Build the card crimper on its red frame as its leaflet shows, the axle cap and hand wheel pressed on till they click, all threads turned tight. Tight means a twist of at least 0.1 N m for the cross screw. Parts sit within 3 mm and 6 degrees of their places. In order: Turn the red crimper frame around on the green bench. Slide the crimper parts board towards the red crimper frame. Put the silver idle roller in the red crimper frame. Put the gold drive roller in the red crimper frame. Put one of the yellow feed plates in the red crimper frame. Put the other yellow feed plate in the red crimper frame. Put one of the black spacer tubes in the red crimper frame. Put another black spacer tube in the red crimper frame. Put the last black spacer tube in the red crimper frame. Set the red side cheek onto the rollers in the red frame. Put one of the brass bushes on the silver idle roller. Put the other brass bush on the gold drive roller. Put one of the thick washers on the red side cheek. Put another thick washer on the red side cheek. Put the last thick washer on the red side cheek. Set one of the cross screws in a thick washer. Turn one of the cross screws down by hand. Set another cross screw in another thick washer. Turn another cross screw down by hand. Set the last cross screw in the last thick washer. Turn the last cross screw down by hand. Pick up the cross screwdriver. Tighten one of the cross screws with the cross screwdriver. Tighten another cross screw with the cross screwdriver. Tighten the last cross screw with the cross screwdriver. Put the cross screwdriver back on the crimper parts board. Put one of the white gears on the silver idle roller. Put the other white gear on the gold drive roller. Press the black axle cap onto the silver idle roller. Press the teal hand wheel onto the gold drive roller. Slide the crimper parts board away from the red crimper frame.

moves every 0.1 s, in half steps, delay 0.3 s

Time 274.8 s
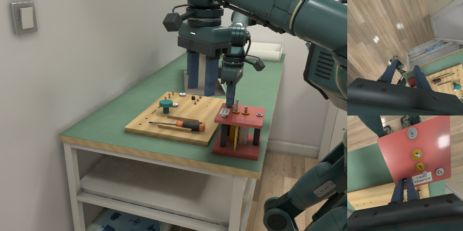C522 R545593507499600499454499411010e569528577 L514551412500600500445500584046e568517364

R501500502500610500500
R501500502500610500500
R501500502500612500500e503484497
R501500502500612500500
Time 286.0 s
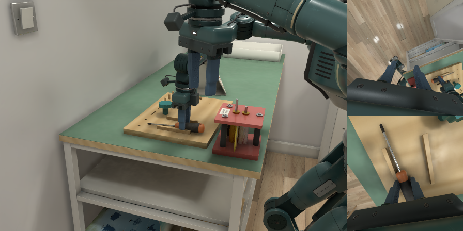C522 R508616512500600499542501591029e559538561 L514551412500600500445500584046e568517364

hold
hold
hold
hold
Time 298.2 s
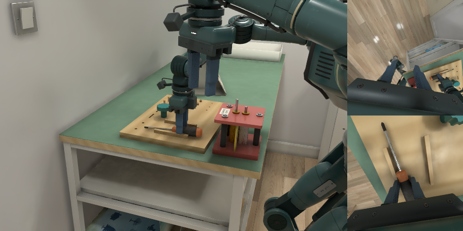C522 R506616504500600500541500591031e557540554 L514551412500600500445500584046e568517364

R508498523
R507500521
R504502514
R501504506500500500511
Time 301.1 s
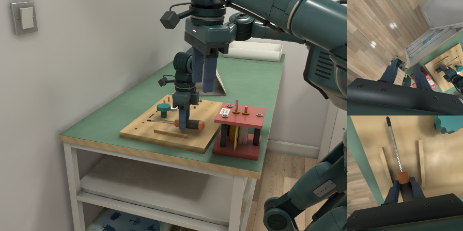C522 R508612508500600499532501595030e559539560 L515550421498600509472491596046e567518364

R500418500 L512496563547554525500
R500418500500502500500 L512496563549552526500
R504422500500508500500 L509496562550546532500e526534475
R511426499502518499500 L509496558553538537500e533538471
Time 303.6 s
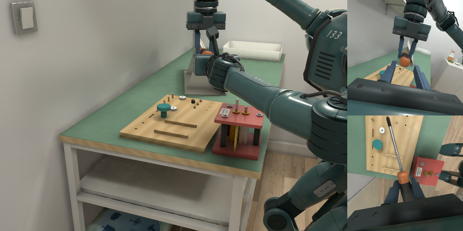C522 R523554507500600499600500506030e572502563 L524550485493506600600500507046e562548364

L495504551
L497502550
L496502544
L498502529
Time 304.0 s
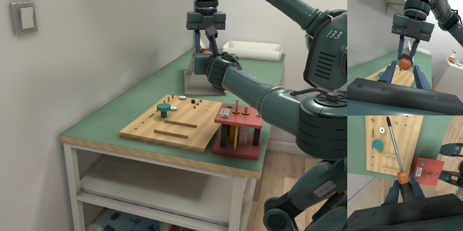C522 R523554507500600499600500506030e572502563 L523551491492506599600500508046e558548367

L499502516
hold
hold
L500500500500500500460
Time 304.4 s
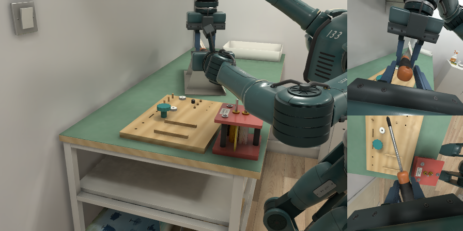C522 R523554507500600499600500506030e572502563 L523551500491506599600500509046e551548374

L500500500500500500460
L500500500500500500460
hold
hold
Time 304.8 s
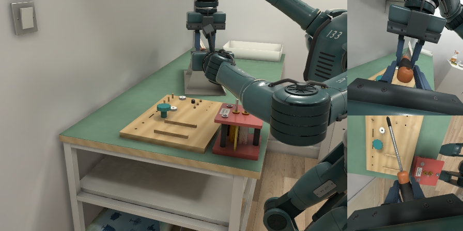C522 R523554507500600499600500506030e572502563 L523552501491506599600500509040e551548375

hold
hold
hold
R500500500500500500514
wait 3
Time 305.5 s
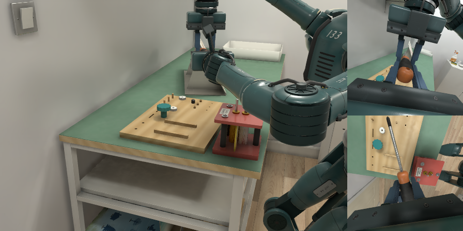C522 R523554507500600499600500506030e572502563 L523552501491506599600500509032e551548375

R500482500
R500454500
R505438511
R514442531
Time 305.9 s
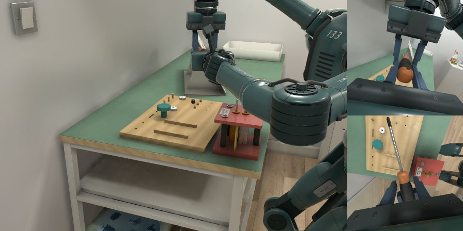C522 R523553507500600499600500506044e572503563 L523552501491506599600500509032e551547375

R526464556
R535496576
R540520587
R541526589e552512579
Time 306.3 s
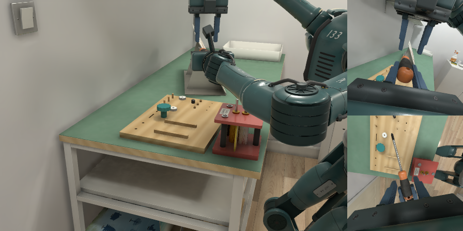C522 R525542512500600499600500506044e575499564 L523552501491506599600500509032e551547375

R538522577 L507498501495498494500
R530516561 L515494500484494479500
R526514552 L519490498477492469500
R523514549 L520490495473492466500
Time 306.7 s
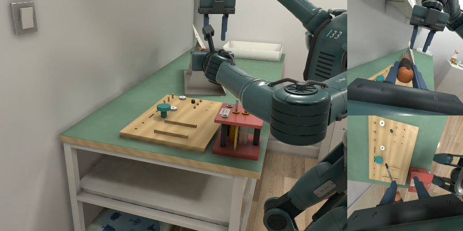C522 R533545530500600499600500506044e585500581 L523552501491506599600499509032e551547375

R524514553 L524490495472490464500e524370520
R527516558 L526488495469488461500e532374527
R530516561 L530488493467488458500
R535520570 L533488491462480451500
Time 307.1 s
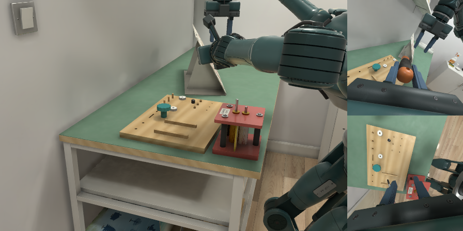C522 R539549542500600499600500506044e593504591 L527550501489525596596479516032e552525376

R536522578 L535486490457472449500
R525514554 L539486489451464452500e584376578
R509506520 L540488486450460453500e576408573
R500500500 L539490484450456455500e556438564
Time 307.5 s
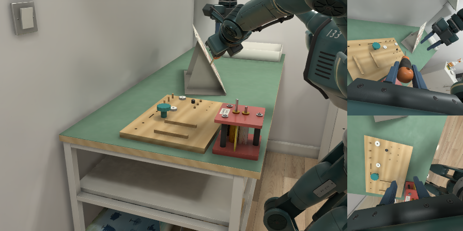C522 R546553556500600499600500506044e603510600 L534547499491553584582455536032e561498384

L542492485452454458500e533462557
L542494485453450465500e523470555
L541496483452446474500e518476558
L541496483450442477500e508484560
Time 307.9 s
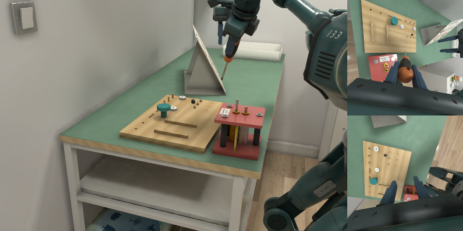C522 R548554561500600499600500506044e608513604 L542545496493582556548453575032e577477399

L541498483451440479500e492496559
L544500486463436482500e485502540
L549502486476430487500e483504517
L548504489487426491500e486506502
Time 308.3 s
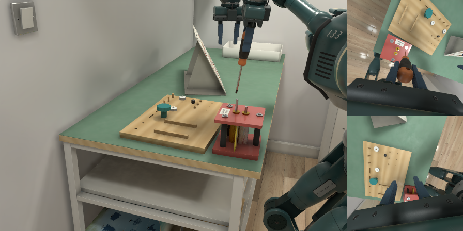C522 R548554561500600499600500506044e608513604 L551544492495598520503480598032e581472412

L544510491491426495500e483508497
L532526494495448498500e477512498
L521542497499474498500e471516500
L511536499e473516499
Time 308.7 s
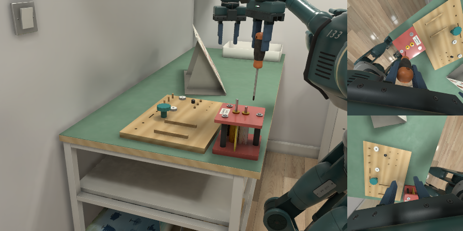C522 R548554561500600499600500506044e608513604 L561545489499600502452498588032e578472417

L504520500e480512500
L500508500500500500500e489506501
Le496502500
hold
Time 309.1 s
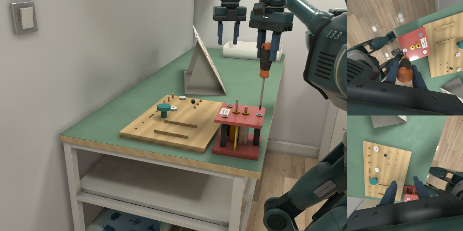C522 R548554561500600499600500506044e608513604 L565552489500600501437499577032e573475417

hold
L499502498
L500508496
L500514496
L501514497
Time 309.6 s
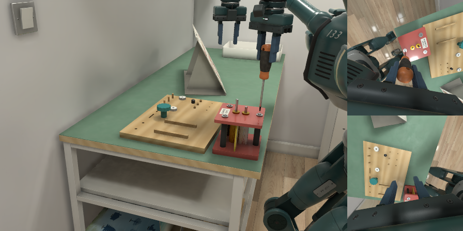C522 R548554561500600499600500506044e608513604 L565552489500600501437499577032e571476417

L500514500500518500500
L500514500500554500500
L499510498500582500500
L497508499499594498500
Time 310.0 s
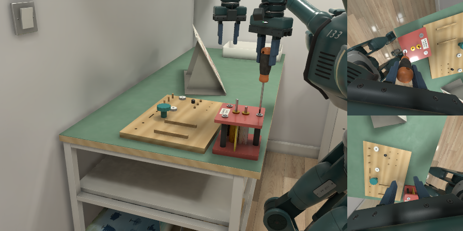C522 R548554561500600499600500506044e608513604 L565554488500600501438499578032e571476417

L497508499499596498500
L498506501500596500500
L499506498500594500500
L499506498500596500500
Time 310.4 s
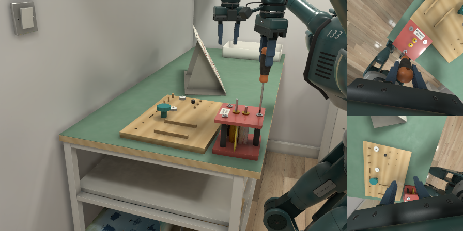C522 R548554561500600499600500506044e608513604 L565555489500600501493499600032e564481415

L498506501500596500500
L498506501498596501500
L498506501500596500500
L498508501500596500500
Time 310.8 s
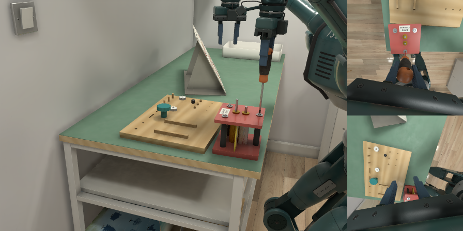C522 R548554561500600499600500506044e608513604 L565555489500600501559499581032e555489414

L498506501500596500500
L500506500500588500500
L500506500500564500500
L500508500500544500500
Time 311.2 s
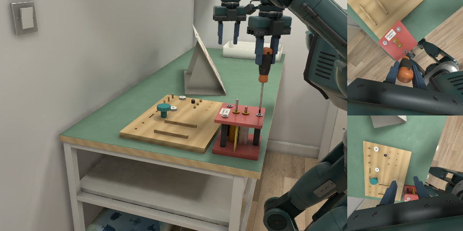C522 R548554561500600499600500506044e608513604 L565555489500600501597500523032e548497415

L500508500500536500500
L500508500500534500500
L500506500500534500500
L500508500500532500500
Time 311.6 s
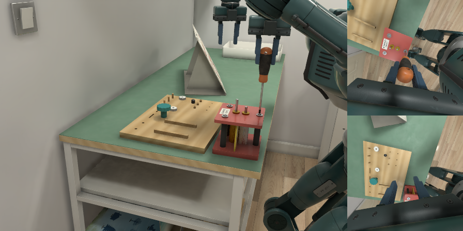C522 R548554561500600499600500506044e608513604 L565555489500600501598500480032e545503416

L501508502501534502500
L500500500500490500500
hold
hold
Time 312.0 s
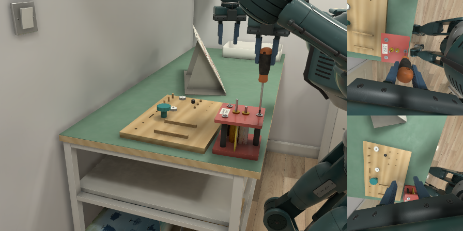C522 R548554561500600499600500506044e608513604 L565555489500600501591500459032e543505417

hold
hold
L500490500
L497482499498492501500
L495486498498456501500
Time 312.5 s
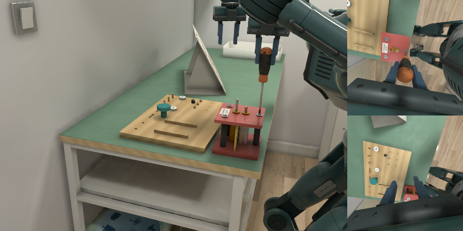C522 R548554561500600499600500506044e608513604 L565555489501600501594500465032e543505417

L490496498498416501500
L479500497501396502500e524466485
L469500495501396502500e524468480
L459500493500394500500e520476482
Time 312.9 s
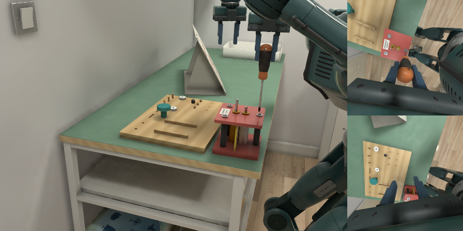C522 R548554561500600499600500506044e608513604 L564552489500600500599500487032e545503417

L455500492500394500500e517480485
L452500491500394500500e518480487
L449500490500396500500e517480490
L450500492500394500500
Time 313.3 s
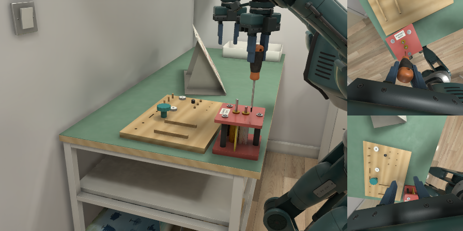C522 R548554561500600499600500506044e608513604 L557553487500600500578500562032e549497413

L455502492501394502500
L460502494499394503500
L466500494498394501500
L476500496500396500500
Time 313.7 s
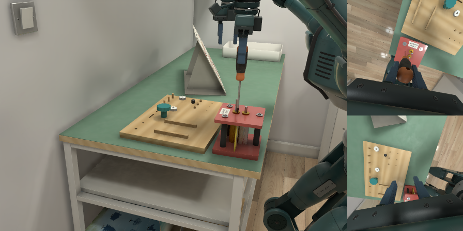C522 R548554561500600499600500506044e608513604 L546553486500600501511499599032e553493411

L486500498500402500500e525472511
L494500501500438500500e520478510
L498498501
L500498500500498500500
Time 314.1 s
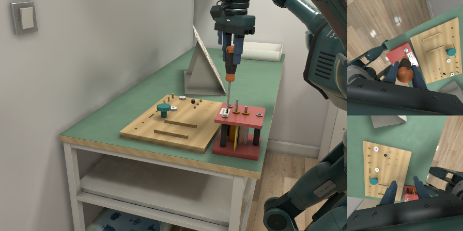C522 R548554561500600499600500506044e608513604 L539553484500600500437499578032e556488412

hold
L500500500
L500506500
L497510499
L497514499
